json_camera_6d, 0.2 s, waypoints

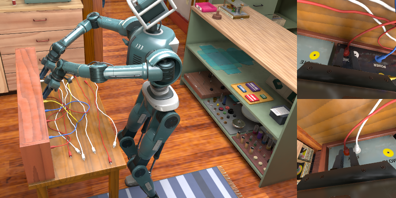R -646 -140 1906, -58 76 30, 35 57 -75, 18. L -575 -21 1747, -59 75 30, 33 57 -75, 18. Base. Camera 1979, 7 -81 -58
{"right": {"position": [-0.646, -0.140, 1.906], "rotation": [0.735, 0.330, 0.592, 0.348, 0.566, -0.748], "gripper": 0.018}, "left": {"position": [-0.575, -0.021, 1.747], "rotation": [0.735, 0.344, 0.584, 0.334, 0.567, -0.753], "gripper": 0.018}, "base": [0.000, 0.000, 0.000]}

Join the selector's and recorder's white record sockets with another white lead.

{"right": {"position": [-0.624, -0.161, 1.903], "rotation": [0.731, 0.335, 0.594, 0.348, 0.566, -0.748], "gripper": 0.021}, "left": {"position": [-0.552, -0.060, 1.719], "rotation": [0.708, 0.304, 0.638, 0.414, 0.552, -0.723], "gripper": 0.025}, "base": [0.001, 0.000, 0.001]}
